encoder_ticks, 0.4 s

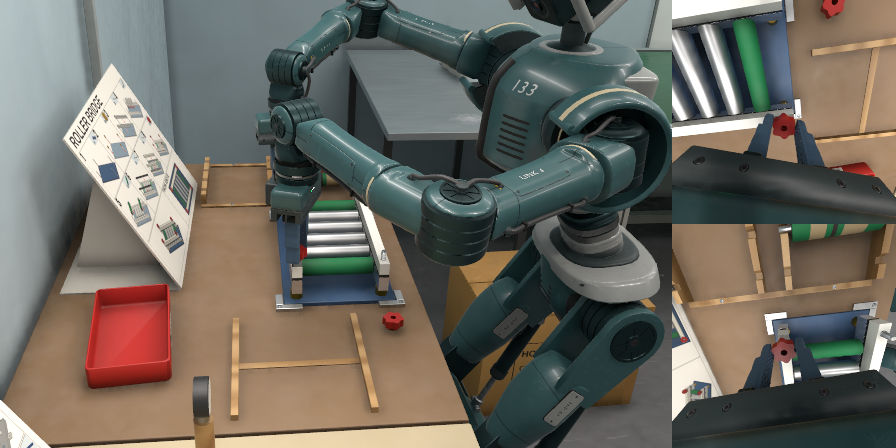R joints 107 34 -109 95 -77 80 -38, 483 -147 93, 0 0 -100, -99 -11 0, 31. L joints 86 35 -80 94 -93 98 38, 484 144 93, 0 0 -100, 35 93 0, 30. Torso joints 351. Base. Camera 557 1135 647, -12 -88 -45, -99 12 3
3267,2435,809,3130,1175,2956,1610,31,3023,2441,1141,3121,991,3166,2486,30,351,0,0,2048

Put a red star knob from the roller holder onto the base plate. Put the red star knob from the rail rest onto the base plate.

3289,2426,773,3127,1198,2929,2143,27,3024,2442,1134,3123,990,3158,1945,27,351,0,0,2048
